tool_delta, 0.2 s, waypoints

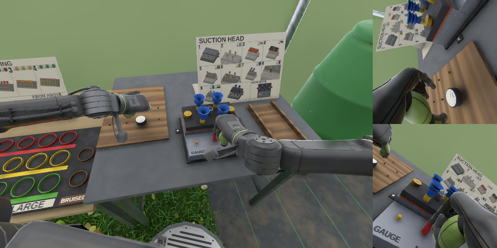R 105 423 323, -12 93 35, -14 -37 92, 0, tips 21 44 80, 17 52 126, 6 43 74, -10 40 66, -22 39 60. L -191 429 434, -31 82 49, -85 -1 -53, 36, tips 15 -12 124, 15 -82 125, 7 -44 74, -10 -40 66, -21 -39 59. Base. Head 10 49. Camera 511, 0 75 66, 100 0 0

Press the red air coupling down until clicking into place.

R499496504503499500500t500500500i502490496m500500500r500500500l500500501 L500499501500500500499t500500500i500500500m500500500r500500500l500500500 B500500500
